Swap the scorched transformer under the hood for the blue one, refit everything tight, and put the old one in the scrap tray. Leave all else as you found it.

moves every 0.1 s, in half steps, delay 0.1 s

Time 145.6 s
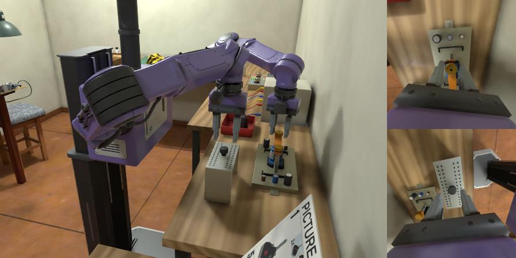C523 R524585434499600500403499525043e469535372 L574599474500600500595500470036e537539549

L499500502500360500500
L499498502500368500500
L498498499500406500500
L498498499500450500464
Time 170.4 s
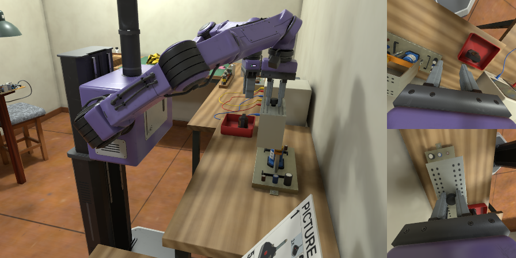C523 R568573461499600501403499525023e499532413 L551576508500600500499500600042e519532584

R529590499e525544489
R509574496
R501552498
R501530498
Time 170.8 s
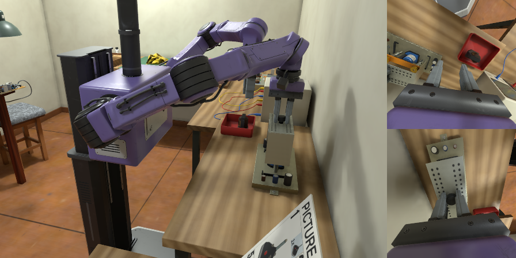C523 R570585461500600501403500525023e502538412 L551576507500600500499500600042e519532584

R500516500
R498508499
R498502499
hold
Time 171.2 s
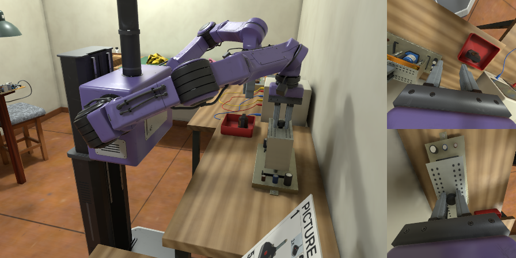C523 R570587461500600500403500525023e502539411 L551576508500600500499500600042e519532584

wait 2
R500502500500502500500
R500506500
R500516500
R500522500
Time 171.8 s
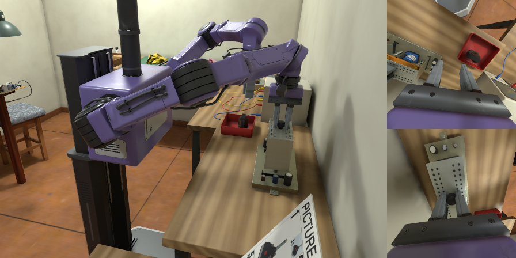C523 R570587461500600501403500526023e503539411 L551576507500600500499500600042e519532584

R500526500
R500524500
R500516500
hold
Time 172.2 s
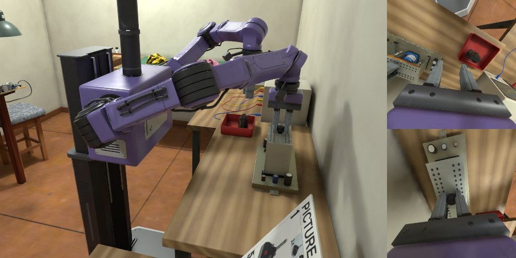C523 R570592461500600501403500526023e503541410 L551576507500600500499500600042e519532584

R500502500500502500500
hold
hold
R500506500500500500500
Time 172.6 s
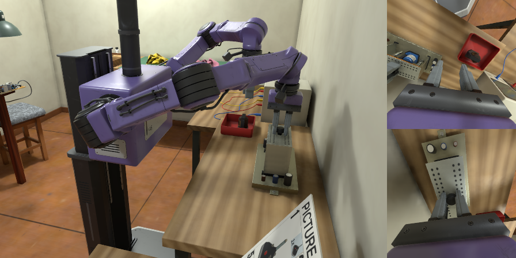C523 R570592461500600501404500527023e503541410 L551576507500600500499500600042e519532584

R500512500
R500518500
R500524500
R500530500
R500536500
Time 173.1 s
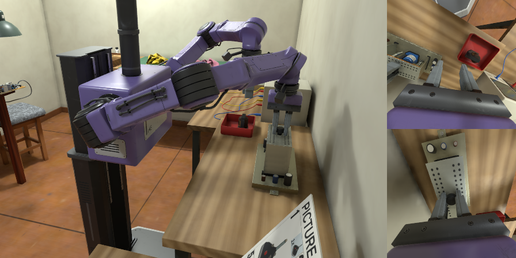C523 R570592461501600501404501527023e503541410 L551576508500600500499500600042e519532584

hold
R500532500501500503500
R500520500
R500510500
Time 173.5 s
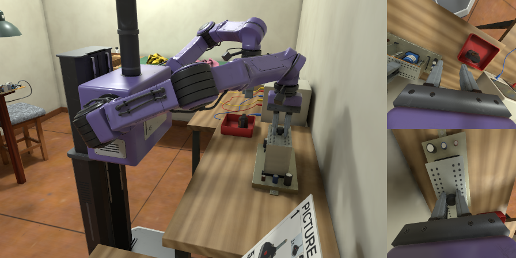C523 R570593461501600501404501527023e503541409 L551576508500600500499500600042e519532584

R500500500e503506499
R500492500
R500490500
hold
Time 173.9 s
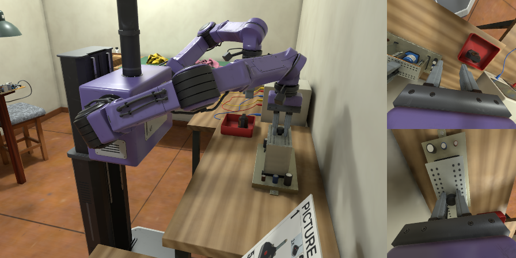C523 R570593461500600501404500527023e503541409 L551576507500600500499500600042e519532584

hold
hold
R500490500500500500520
hold
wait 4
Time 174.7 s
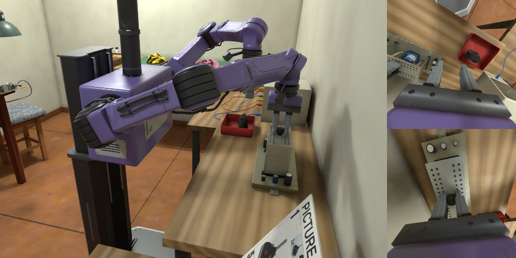C523 R570592461501600501404500527038e503541409 L551576507500600500499500600042e519532584

hold
hold
R498490499
R497470498
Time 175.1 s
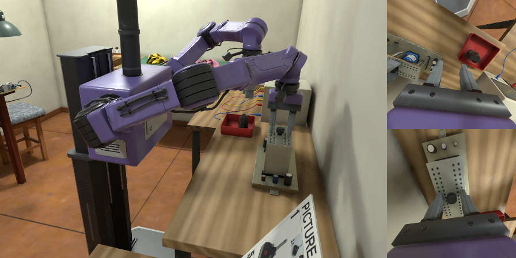C523 R570591461500600501404500527043e503541410 L551576507500600500499500600042e519532584

R482454487
R457450467
R427458442
R404466423e431468398
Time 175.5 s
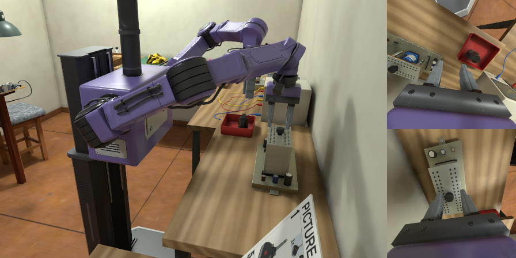C523 R562583455501600501404501527043e498535404 L551576508500600500499500600042e519532584

R389472412e418476388
R383474408499500502500e408484389
R383476411e404490400
R389478417e403498413
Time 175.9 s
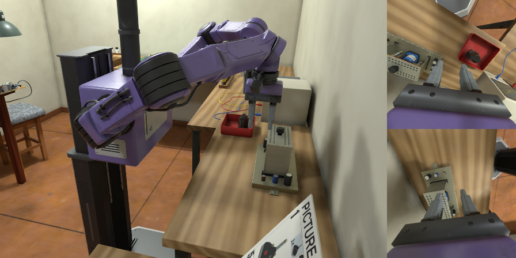C523 R545579441501600501404501527043e482532384 L551576507500600500499500600042e519532584

R407482430e415502432
R430486446e436504452
R455492466
hold
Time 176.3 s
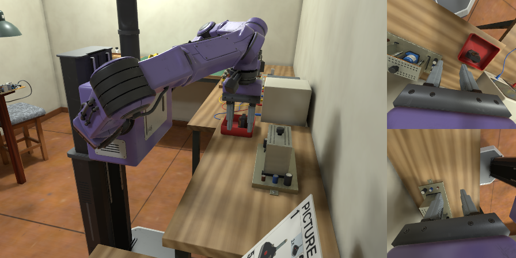C523 R531576430501600501404501527043e470533374 L551576507500600500499500600042e519532584

hold
R498500499
hold
hold
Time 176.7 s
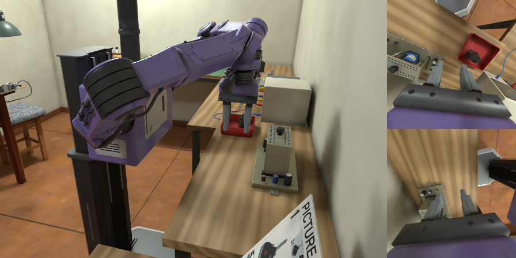C523 R530576430500600501404500527043e469533374 L551576508500600500499500600042e519532584

hold
hold
hold
hold
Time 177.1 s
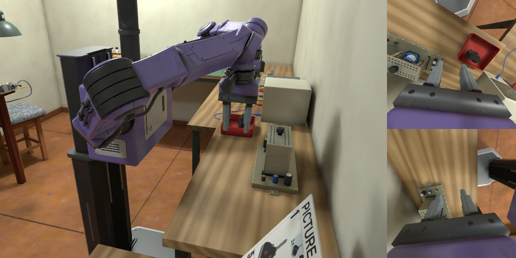C523 R530576430500600501404500527043e469533374 L551576507500600500499500600042e519532584

hold
hold
hold
hold
